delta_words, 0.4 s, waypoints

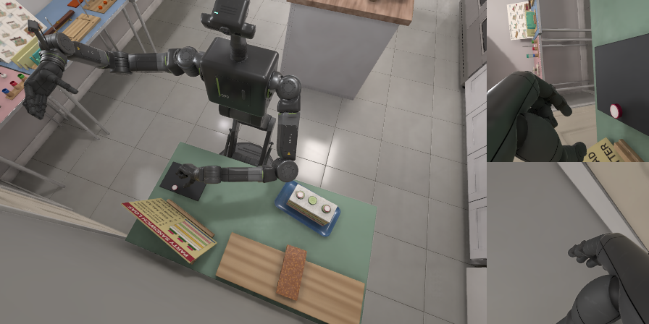R -563 520 444, 66 18 -73, -73 -5 -68, 96, tips 15 -12 123, 21 106 124, 4 106 125, -13 107 122, -28 104 102. L -304 1008 374, -62 71 -34, 48 0 -87, 22, tips 15 -21 125, 15 -73 126, 6 -43 75, -10 -40 66, -21 -39 59. Base. Camera 1993, -2 91 42, 100 2 0

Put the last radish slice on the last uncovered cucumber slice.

R right 1 tipaway 0 L left 70 down 94 away 12 cw 3 open 1t500500500i500500500m500500500r500500499l500500500 B500500500
